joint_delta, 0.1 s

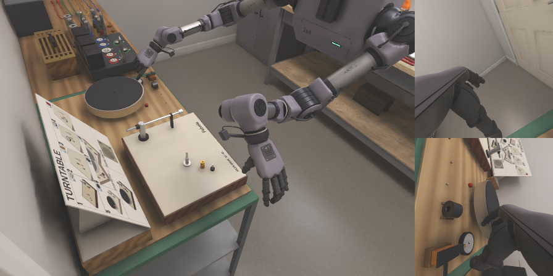R joints -3 57 81 74 -31 -66, 502 -647 930, 40 -41 -82, 79 60 8, 48, tips 15 3 124, 24 89 126, 5 43 74, -11 40 66, -27 38 59. L joints 41 -19 71 -54 -106 75, 592 221 1058, 1 0 -100, -15 -99 0, 96, tips 15 12 123, 26 -105 124, 5 -106 125, -16 -106 122, -40 -102 103. Torso joints 608. Base. Camera 990 461 1697, -45 -53 -72, -78 62 4

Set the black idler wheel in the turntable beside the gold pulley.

R538472455515482444501t500500500i500501500m500500500r500501500l500500500 B500500500
